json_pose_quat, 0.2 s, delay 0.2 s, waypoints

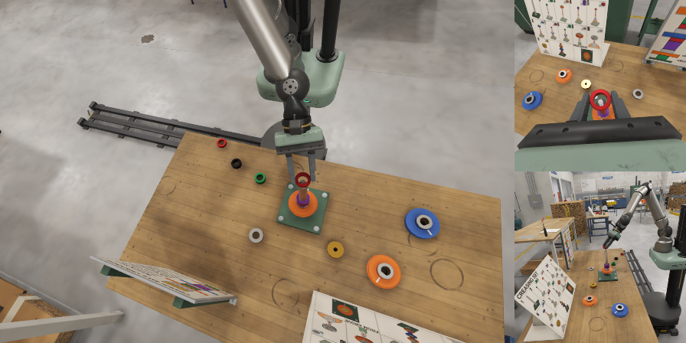R 548 213 1040, 65 28 -70, 39 -92 -1, 39. Base. Camera 801 279 1632, -36 -28 -89, -33 93 -16
{"arm": {"position": [0.548, 0.213, 1.040], "rotation": [0.079, -0.905, -0.181, -0.377], "gripper": 0.039}, "base": [0.000, 0.000, 0.000]}

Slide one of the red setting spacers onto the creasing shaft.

{"arm": {"position": [0.547, 0.212, 1.020], "rotation": [0.076, -0.905, -0.179, -0.378], "gripper": 0.029}, "base": [0.000, -0.001, 0.000]}
